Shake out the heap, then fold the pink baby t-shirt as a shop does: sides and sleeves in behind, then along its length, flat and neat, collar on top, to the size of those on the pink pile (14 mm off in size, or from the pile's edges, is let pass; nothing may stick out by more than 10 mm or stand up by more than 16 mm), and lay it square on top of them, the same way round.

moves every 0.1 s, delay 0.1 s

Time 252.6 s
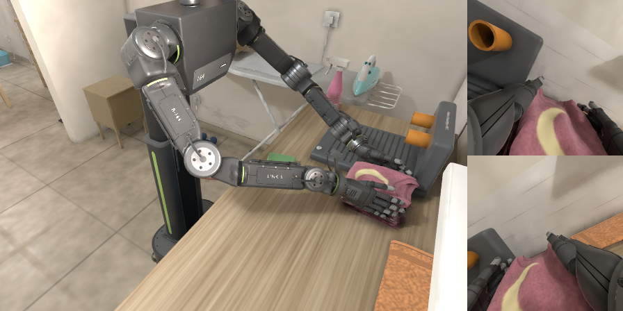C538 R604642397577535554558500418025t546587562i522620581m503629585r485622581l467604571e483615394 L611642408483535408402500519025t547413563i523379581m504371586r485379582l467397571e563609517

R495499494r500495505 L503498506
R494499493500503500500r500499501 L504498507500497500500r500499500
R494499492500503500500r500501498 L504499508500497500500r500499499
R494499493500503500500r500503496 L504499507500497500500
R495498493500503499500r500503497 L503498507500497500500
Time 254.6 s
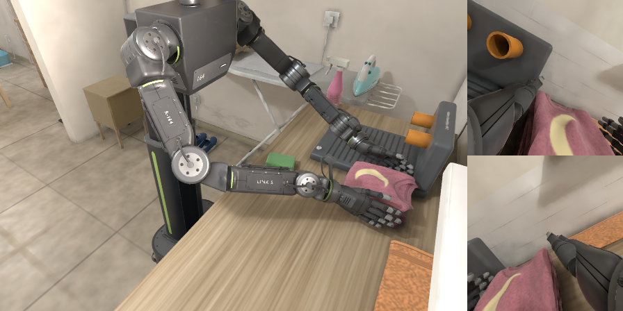C538 R598641388580535549552500415025t546587562i522620581m503629585r485622582l467604571e477616391 L614642412489536407401501512025t547413563i523379581m504371586r485378582l467397571e562611521

hold
R498500500499499500500e502495496 L499497501
R497500500497498501500 L498495502501500500500
R495501499494496503500 L498490503502501499500
R493502498491494504500 L498486504503502498500e515482507
R491502498488492505500 L498483505504503497500e518476509
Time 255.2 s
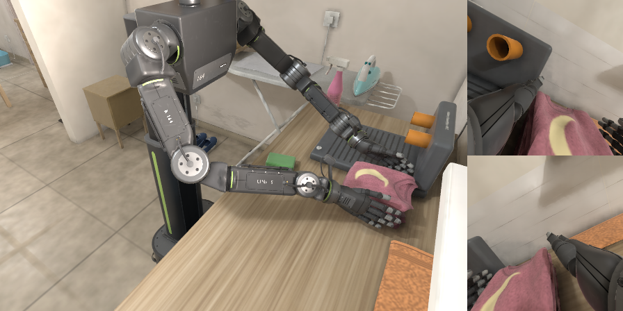C538 R598642388579537550554498416025t546587562i522620581m503629585r485622582l467604571e477614389 L614641412489536408401501513025t547413563i523379581m504371586r485378582l467397571e563610521

R490503497486491505500 L498481505506503497500e520473509
R489503497484490506500 L498481505507504497500e519472508
R488504496484489506500 L498482506507504496500e518471507
R489505495484488506500 L498485505507505496500e516472504
R490505494485488505500 L497489504507505496500
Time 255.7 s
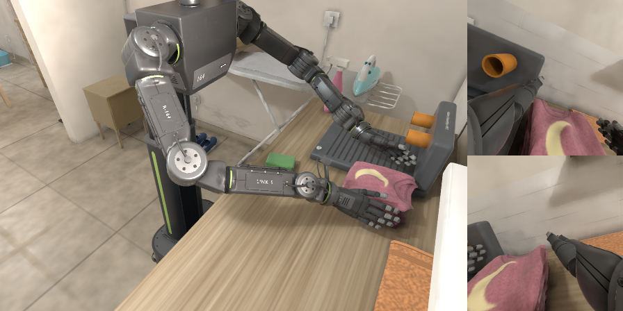C538 R594644387569552550564487425025t546587562i522620581m503629585r485622582l467604571e476607381 L614634414487544411402504517025t547413563i523379581m504371586r485378582l467397571e570600526

R490505493486488504500 L498493503508506495500
R491505492486489504500 L498496502509507494500
R491505492487488504500 L498498501510509493500
R491505491487488503500 L497499500510511492500
R491506489487487503500 L496499499511513490500
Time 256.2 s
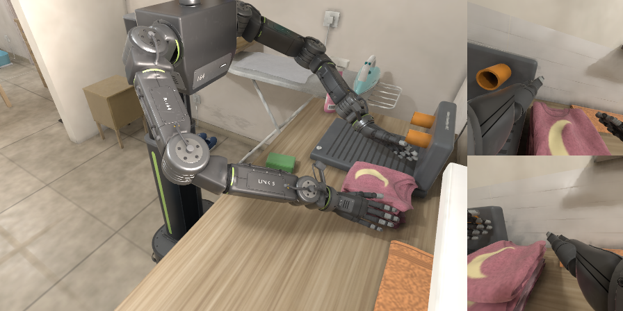C538 R590647384557566548577477440025t546587562i522620581m503629585r485622582l467604571e477598374 L613631415483555418404509526025t547413563i523379581m504371586r485378582l467397571e575590526

R491506489487486503500 L496499499512514489500
R491506488487486503500 L496499498512515488500
R491506489487486503500 L496499498512516487500
R492507489487486502500 L495500498512516486500
R492506490487486502500 L494500497512516486500
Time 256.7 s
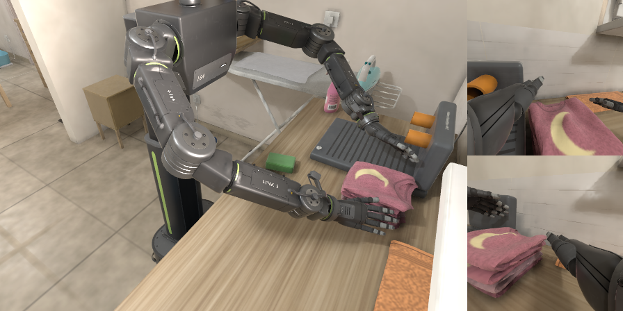C538 R587650379546577545587471461025t546587562i522620581m503629585r485622582l467604571e480589371 L612632415478570432413517547025t547413563i523379581m504371586r485378582l467397571e579577521

R493506490487487501500 L495501497511515486500
R494505491487488501500 L495501497510515486500
R495505492488489500500 L494501497509513486500
R496503493488489499500 L494502496508512486500
R497502494488490498500 L494503495506511486500
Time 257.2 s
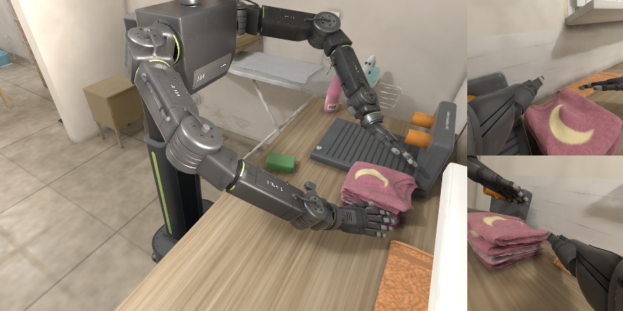C538 R584653375537585538593467484025t546587562i522620581m503629585r485622582l467604571e483586372 L610633414480583448430525567025t547413563i523379581m504371586r485378582l467397571e580567514

R497502494487491498500 L494505493504510486500
R498502494487491497500 L494508491503509486500
R499501494487491497500 L494510488502509485500
R500501494487491497500 L495512485501509485500
R500501493487491497500 L495514484501509485500
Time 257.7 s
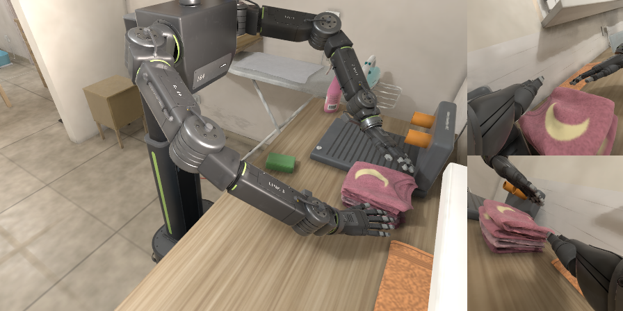C538 R584654371536589527593462503025t546587562i522620581m503629585r485622582l467604571e484587373 L608636410491590457446532578025t547413563i523379581m504371586r485378582l467397571e579568510

R501501494488491497500 L495514483501509486500
R501501494489492497500 L496514484501508487500
R501501495490493497500 L496512485500508488500
R500501496491494498500 L497511487500506490500
R500500498493496499500 L497509490500505492500
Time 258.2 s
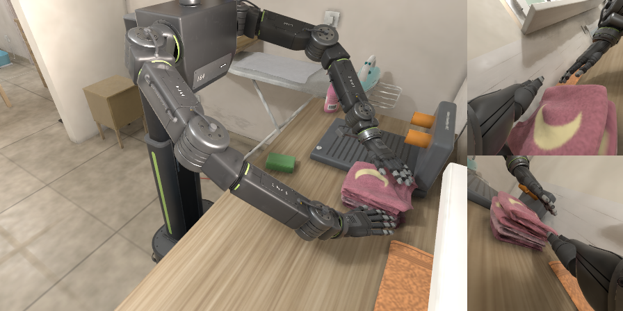C538 R584655368537592516589460521025t546587562i522620581m503629585r485622582l467604571e487588375 L607642403503591459464540584025t547413563i523379581m504371586r485378582l467397571e577576504

R500499499495497499500 L498506493500503494500
hold
hold
hold
hold
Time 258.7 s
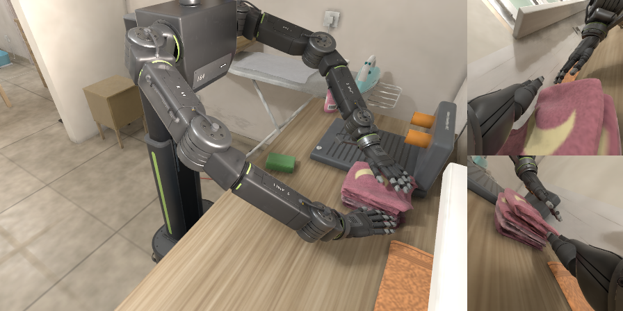C538 R585656367538592512588461527025t546587562i522620581m503629585r485622582l467604571e488588375 L607644400508591459471542586025t547413563i523379581m504371586r485378582l467397571e575580501

hold
hold
L500499502
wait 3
R499498503 L498501500
L497504498499500499500
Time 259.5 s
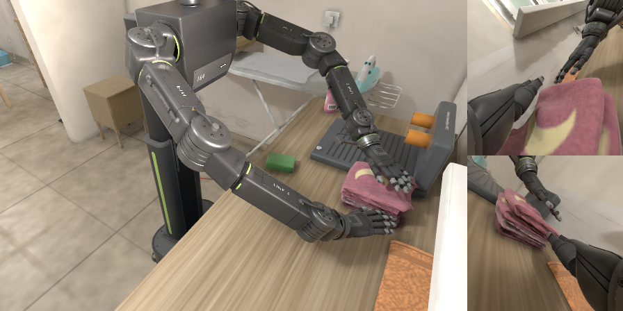C538 R585656367538592512588461527025t546587562i522620581m503629585r485622582l467604571e488588375 L607645400509591458471542586025t547413563i523379581m504371586r485378582l467397571e575581502

R500498504 L495508495499500498500
R501498505 L494511493498500497500
R502498506 L493513492
R503498506 L494513492498500497500
R503498506 L494511494
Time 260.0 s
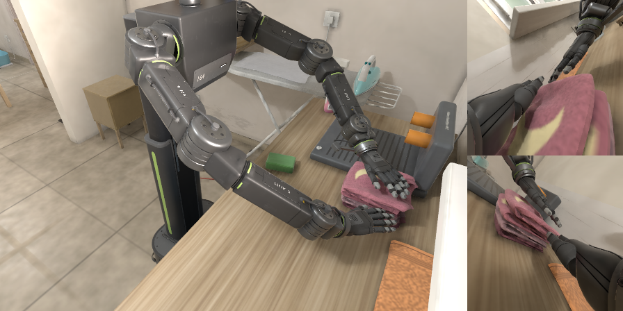C538 R586655368538592512588461527025t546587562i522620581m503629585r485622582l467604571e488588375 L606649398511590457472544585025t547413563i523379581m504371586r485378582l467397571e573586500

R503498506 L495509496
R503498507 L497505498
R503499507
R502499507
R502499507
